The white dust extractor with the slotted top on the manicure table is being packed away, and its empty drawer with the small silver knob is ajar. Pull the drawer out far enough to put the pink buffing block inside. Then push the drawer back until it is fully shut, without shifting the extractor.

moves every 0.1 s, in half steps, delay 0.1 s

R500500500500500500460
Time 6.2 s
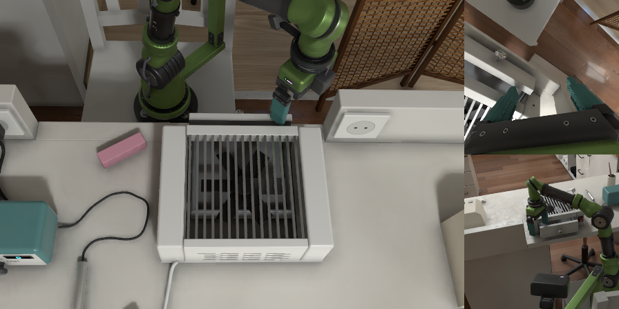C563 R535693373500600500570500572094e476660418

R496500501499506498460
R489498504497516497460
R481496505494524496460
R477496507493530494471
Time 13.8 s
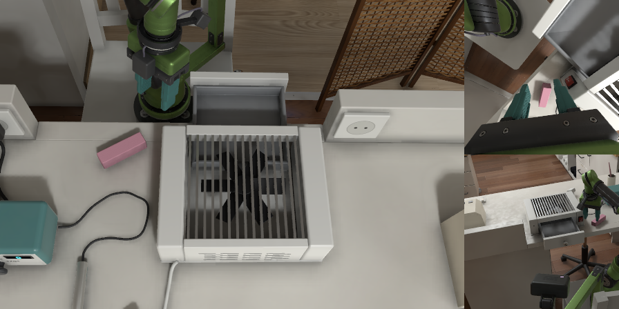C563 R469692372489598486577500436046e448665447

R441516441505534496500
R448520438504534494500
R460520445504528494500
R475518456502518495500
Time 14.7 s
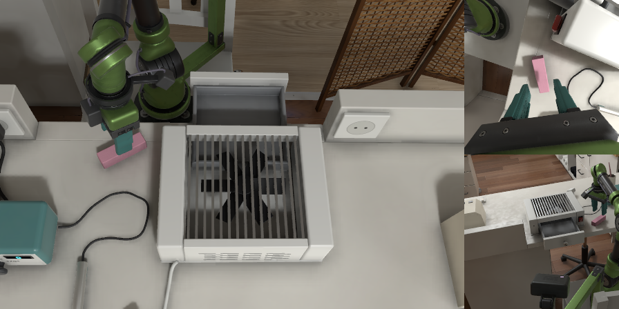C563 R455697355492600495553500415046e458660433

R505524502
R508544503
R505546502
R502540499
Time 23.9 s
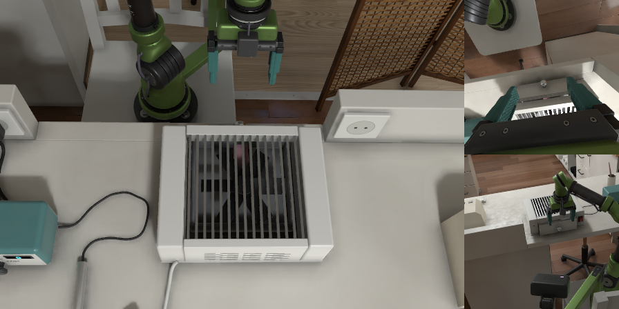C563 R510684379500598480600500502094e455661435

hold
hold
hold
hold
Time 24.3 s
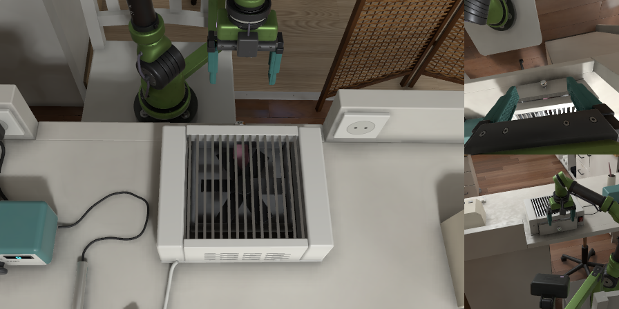C563 R510684379500598480600500502094e455661435

hold
hold
hold
hold
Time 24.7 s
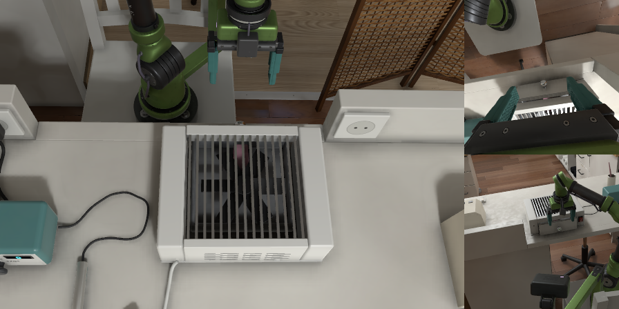C563 R510684379500598480600500501094e455661435

done
